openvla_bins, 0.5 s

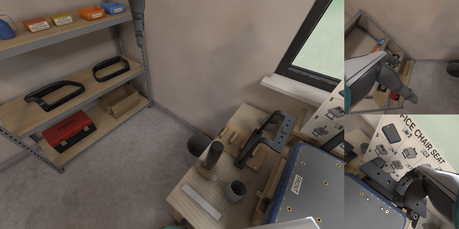R 717 64 428, -26 83 49, 61 -25 75, 33, tips 14 23 124, 22 71 125, 5 71 125. L -87 -220 403, 0 67 75, 14 74 -66, 96, tips 15 12 123, 21 -106 124, 4 -106 125. Base. Camera 744, 0 -67 -75

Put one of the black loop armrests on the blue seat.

110 189 167 149 142 114 49 128 128 128 128 128 128 128 128 128 128 128 128 128 128 128 255 128 128 128 128 128 128 128 128 128 128 128 128
